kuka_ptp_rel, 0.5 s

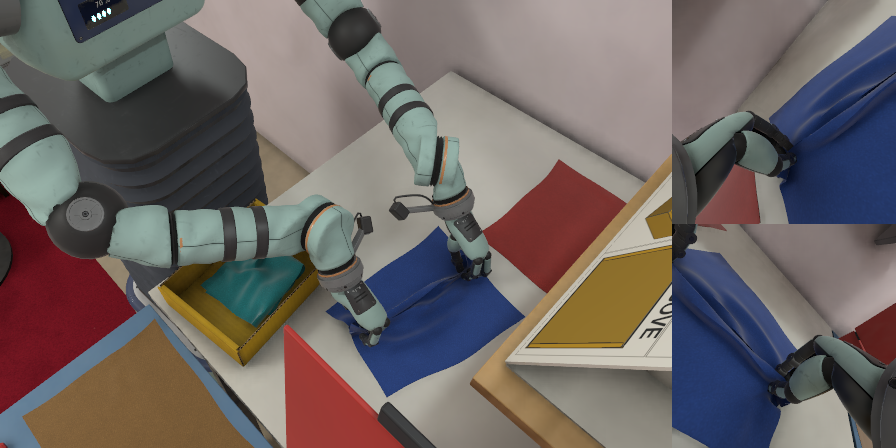R joints 60 15 -70 61 42 -78 105, 575 -34 15, 2 -1 -100, 98 -22 3, 0, tips 13 28 105, 19 39 105, 3 38 105. L joints 43 18 -31 61 35 -61 45, 620 154 15, 3 -1 -100, -100 9 -3, 1, tips 13 -36 103, 17 -49 104, 3 -49 104. Torso joints 313. Base. Camera 773 -317 780, -40 43 -81, 74 67 -1

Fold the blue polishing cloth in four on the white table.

R: PTP_REL {A1 0.35, A2 1.09, A3 1.25, A4 2.81, A5 1.37, A6 -2.86, A7 0.31}
L: PTP_REL {A1 -0.12, A2 0.58, A3 0.81, A4 2.94, A5 1.09, A6 -3.26, A7 0.94}
L: GRIP(0.0)
L: SET_index({index_x -0.1, index_y 2.0, index_z -0.1})
L: SET_middle({middle_x -0.1, middle_y 1.7, middle_z 0.1})
